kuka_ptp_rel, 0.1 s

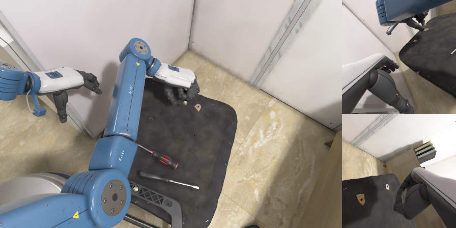R joints 37 11 -44 70 -22 -101 64, 808 -270 611, -16 -45 -88, 73 -66 20, 0, tips 24 55 155, 26 74 157, 10 64 89, -15 61 79, -31 59 72. L joints 41 32 -81 122 9 -91 82, 543 26 640, 0 0 -100, -100 0 0, 136, tips 21 16 175, 30 -149 177, 6 -149 178, -18 -150 173, -40 -147 146. Torso joints 285. Camera 420 -472 1306, 39 28 -88, 61 -79 3

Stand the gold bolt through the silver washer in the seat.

R: PTP_REL {A1 0.58, A2 0.79, A3 -1.62, A4 -0.30, A5 0.56, A6 2.01, A7 -4.38}
